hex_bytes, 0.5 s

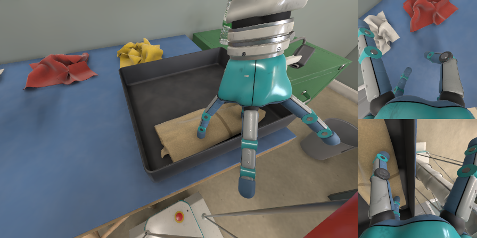R 108 193 113, 17 93 -34, -37 -26 -89, 126, tips 0 -73 123, 98 0 106, 0 99 106, -73 0 123. L -376 95 193, -20 88 43, 75 -15 64, 40, tips 0 27 123, 96 0 108, 0 -27 123, -96 0 108. Base. Head -26 52. Camera 253, 0 78 62, 100 0 0

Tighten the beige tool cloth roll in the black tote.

7E77EB83A800800800000800800800800800800800800800800800800800800800800800800ADD800800800800800800800800800800800800800800800800800
